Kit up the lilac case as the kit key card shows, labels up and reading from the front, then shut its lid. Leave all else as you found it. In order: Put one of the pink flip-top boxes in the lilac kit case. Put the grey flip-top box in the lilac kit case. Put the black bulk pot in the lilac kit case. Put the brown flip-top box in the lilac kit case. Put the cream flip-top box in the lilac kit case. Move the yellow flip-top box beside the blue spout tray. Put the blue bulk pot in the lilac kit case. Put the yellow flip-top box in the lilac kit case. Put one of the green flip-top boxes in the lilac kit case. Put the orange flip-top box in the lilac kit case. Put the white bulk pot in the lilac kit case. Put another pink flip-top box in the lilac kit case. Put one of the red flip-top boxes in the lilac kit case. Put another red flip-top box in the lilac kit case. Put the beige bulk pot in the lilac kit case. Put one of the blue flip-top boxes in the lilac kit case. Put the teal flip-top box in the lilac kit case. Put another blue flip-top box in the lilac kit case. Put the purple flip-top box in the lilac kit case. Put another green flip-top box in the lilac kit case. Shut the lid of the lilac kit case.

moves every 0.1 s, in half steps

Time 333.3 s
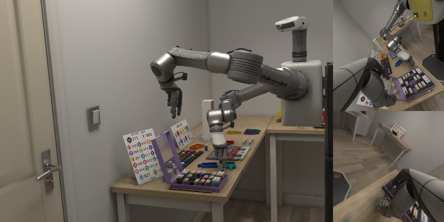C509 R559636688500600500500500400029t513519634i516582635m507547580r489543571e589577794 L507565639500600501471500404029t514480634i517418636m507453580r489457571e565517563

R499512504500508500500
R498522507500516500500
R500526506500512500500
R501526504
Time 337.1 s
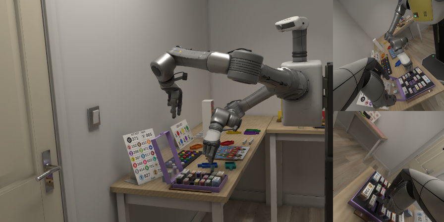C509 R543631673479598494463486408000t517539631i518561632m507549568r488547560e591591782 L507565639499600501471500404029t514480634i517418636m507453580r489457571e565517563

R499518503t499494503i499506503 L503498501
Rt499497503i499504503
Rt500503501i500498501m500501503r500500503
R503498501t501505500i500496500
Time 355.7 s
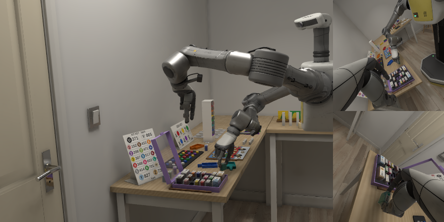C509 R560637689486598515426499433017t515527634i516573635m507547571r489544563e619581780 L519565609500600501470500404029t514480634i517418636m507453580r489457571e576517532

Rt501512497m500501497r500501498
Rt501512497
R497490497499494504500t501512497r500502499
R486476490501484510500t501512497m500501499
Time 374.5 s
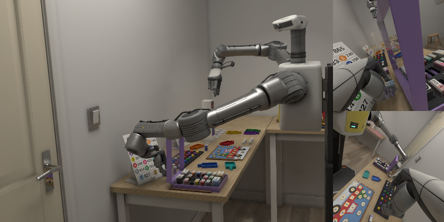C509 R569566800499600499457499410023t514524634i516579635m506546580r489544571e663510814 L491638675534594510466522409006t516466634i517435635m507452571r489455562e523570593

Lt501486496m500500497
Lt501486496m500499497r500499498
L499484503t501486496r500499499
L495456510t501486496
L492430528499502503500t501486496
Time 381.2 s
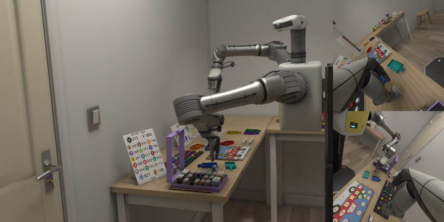C509 R569566800499600499457499410023t514524634i516579635m506546580r489544571e663510814 L551632699500600496454497411018t515474634i516425636m507453580r489457571e519557597

L494526502507474502500
L496518501504486501500
hold
hold
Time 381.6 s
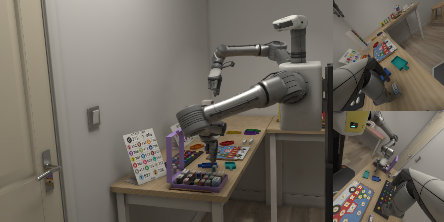C509 R569566800499600499457499410023t514524634i516579635m506546580r489544571e663510814 L550636700501600500468500405018t515474634i516425636m507453580r489457571e521565594

hold
L505504496501496502500
L509510495501492502500t500504500i500496500
L507516496t499507500i500493500
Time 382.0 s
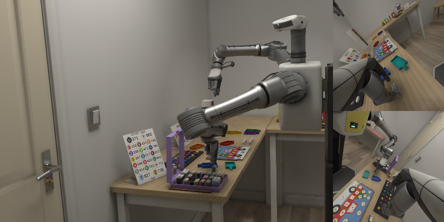C509 R569566800499600499457499410023t514524634i516579635m506546580r489544571e663510814 L551638700500600500471500404019t514474634i516424636m507453580r489457571e522568593

L503518497
L499520498
L501520497
L501516497
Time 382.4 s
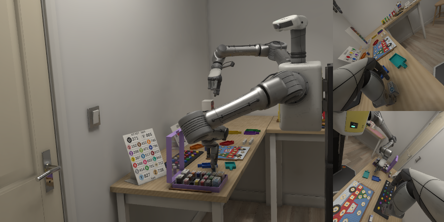C509 R569566800499600499457499410023t514524634i516579635m506546580r489544571e663510814 L551642700500600500472500404028t513480634i516418636m507453580r489457571e523571593

L501512497
hold
hold
hold
Lt501495500i500506500
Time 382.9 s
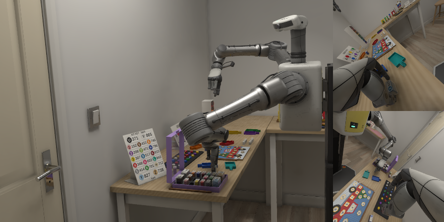C509 R569566800499600499457499410023t514524634i516579635m506546580r489544571e663510814 L551644700500600500472500404028t513480634i516418636m507453580r489457571e524573593

Lt501493500i500507499
Li500507499
Lt501495500i500505500
Lt500497499i500505499
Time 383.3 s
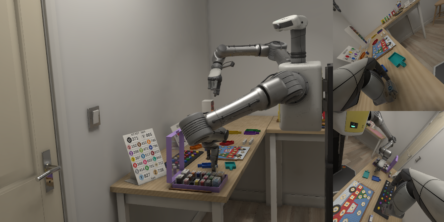C509 R569566800499600499457499410023t514524634i516579635m506546580r489544571e663510814 L551644700500600500472500404019t515474634i516425636m507453580r489457571e524573593

Lt500493498i501509498m500500497r500500498
Lt501488497i502513497r500500497
Lt501488497m500500496r500500497
L501494497t501487497m500500497r500500497
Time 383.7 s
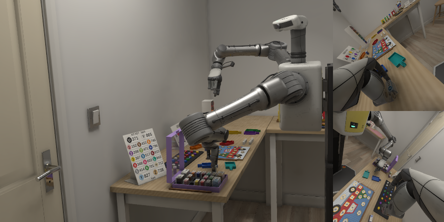C509 R569566800499600499457499410023t514524634i516579635m506546580r489544571e663510814 L551644700500600500472500404017t515473634i517427635m507453577r489457568e524573593

L501486497t501487497i501512497m500500497r500500497
L501476497t501488498m500500497r500500497
L501466497t501488498m500500497r500499497
L501470497t501488498m500500497r500499497
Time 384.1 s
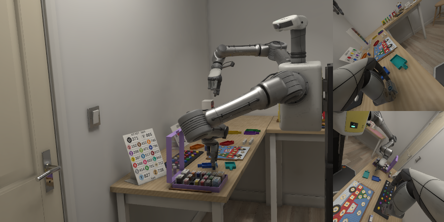C509 R569566800499600499457499410023t514524634i516579635m506546580r489544571e663510814 L551638700500600500472500404017t515473634i517427635m507453573r489456564e523570592

L501484497t501488497m500500497r500499497
Lt501489497i501511497m500500497r500499497
Lt501490497m500499497
L501498497t501490498r500499499
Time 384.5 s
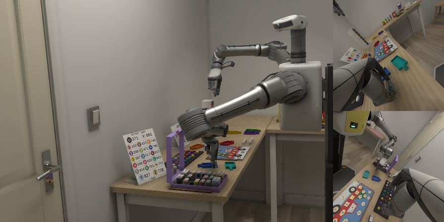C509 R569566800499600499457499410023t514524634i516579635m506546580r489544571e663510814 L551637700500600500472500404017t515473634i516427635m507453569r489455561e523568592

L494488489499500498500t501488497i502511497m500499498r500498499
L480472471500502494500t501487497m500499499
L464462447504502492500t501487497
L449464420506502494500t501487497
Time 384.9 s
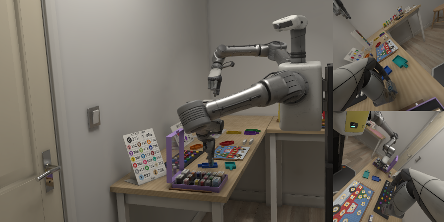C509 R569566800499600499457499410023t514524634i516579635m506546580r489544571e663510814 L545632692503600502471503404018t515473634i517427635m507451568r489453560e522560586

L444470400510502497500t501488497i501512497
L445474392513502506500t501488497
L457484394516502516500t501488497e549446400
L469496401516502522500t501488497
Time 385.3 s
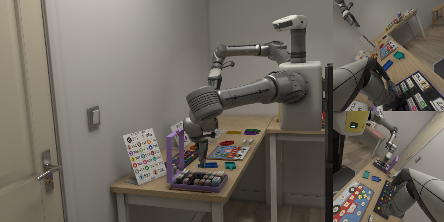C509 R569566800499600499457499410023t514524634i516579635m506546580r489544571e663510814 L534627671496599512469511406018t515473634i517427635m507451568r489453560e530546564

L483512421514502523500t501488498
L493528452508500516500t501488498
L497530478504500507500t501488498
Lt501487497
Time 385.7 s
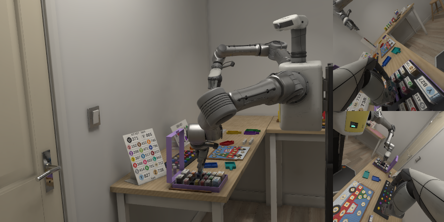C509 R569566799499600499457499410023t514524634i516579635m506546580r489544571e663510814 L532632662487597518467513406018t515473634i517427635m507451568r489453560e539547552

Lt501487497
L504498499498500501500t501487497
Lt501488497
Lt501488497
